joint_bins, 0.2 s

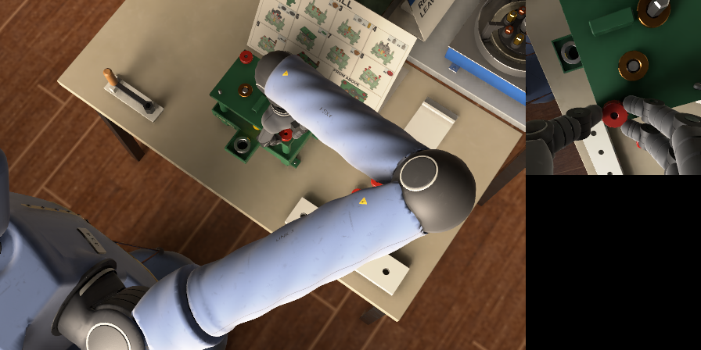R joints 120 33 -131 125 -57 8 -164, 621 -167 981, -1 0 -100, 94 -35 -1, 22, tips 0 -24 176, 15 21 178, -15 21 177. Torso joints 733. Base. Camera 196 -504 2509, 19 20 -96, 59 -81 -5

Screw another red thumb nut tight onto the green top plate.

127 129 129 128 127 128 129 13 128 130 127 128 125 127 128 126 128 128 128 128 128
